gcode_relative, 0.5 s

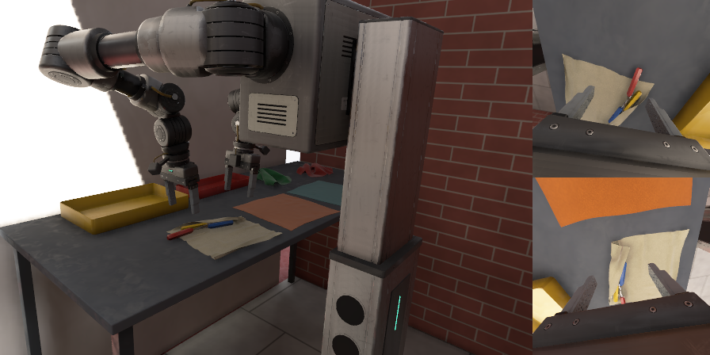R 399 -109 111, 0 14 -99, -100 0 0, 91. L 399 110 111, -1 -14 -99, 100 0 0, 91. Base. Camera -392 718 448, 62 -75 -25, -76 -64 4

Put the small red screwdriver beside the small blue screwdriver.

T2 G91 G1 X19.7 Y1.7 Z-33.0 A4.2 B0.0 C-1.5 S51.7
